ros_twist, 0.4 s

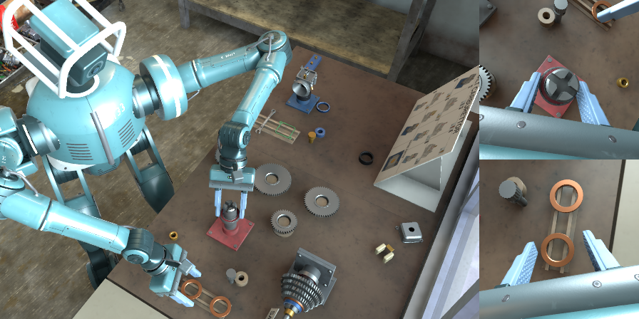R 549 44 41, 33 39 -86, 77 -64 0, 66. L 432 214 90, 44 -32 -84, -58 -81 0, 51. Base. Camera 1018 -89 1172, -53 30 -79, 49 87 0

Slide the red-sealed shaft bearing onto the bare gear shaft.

right_twist: {linear: {x: 0.000, y: 0.000, z: 0.000}, angular: {x: 0.00, y: 0.00, z: 0.00}}
right_gripper: {position: 0.066}
left_twist: {linear: {x: -0.001, y: 0.001, z: -0.085}, angular: {x: 0.00, y: 0.00, z: 0.00}}
left_gripper: {position: 0.042}
cmd_vel: {linear: {x: 0.000, y: 0.000}, angular: {z: 0.000}}
